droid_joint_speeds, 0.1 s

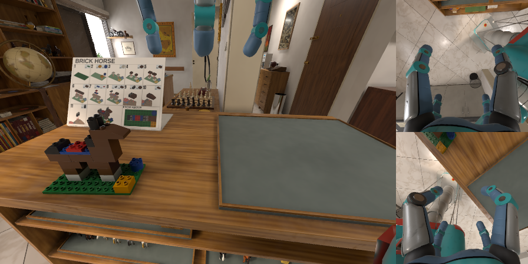R joints 90 59 -56 132 -69 97 41, 299 -164 1107, 1 1 -100, -59 -81 -1, 91, tips 0 -53 123, 52 0 123, 0 52 123, -52 0 123. L joints 128 88 -79 107 -47 115 -35, 306 326 1308, -1 0 -100, 0 -100 0, 126, tips 0 73 123, 73 0 123, 0 -73 123, -73 0 123. Torso joints 471. Base. Head -35 28. Camera 151 -53 1093, 72 -51 -46, -58 -82 0

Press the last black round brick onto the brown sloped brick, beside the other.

done
